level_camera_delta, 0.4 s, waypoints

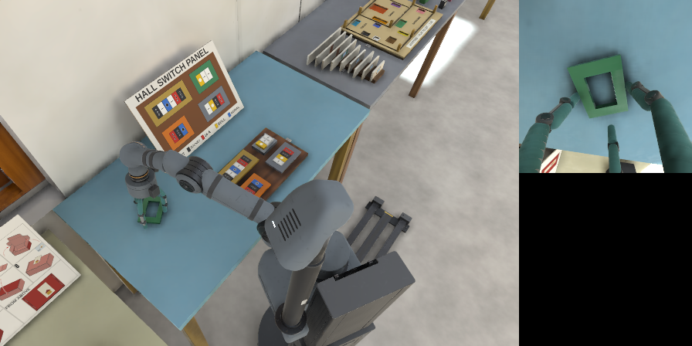R -397 1254 678, -2 98 -21, 91 10 41, 97. Base. Camera 2219, 1 82 57, 100 -1 0

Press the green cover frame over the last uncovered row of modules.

R550439538500508499489 B500500500
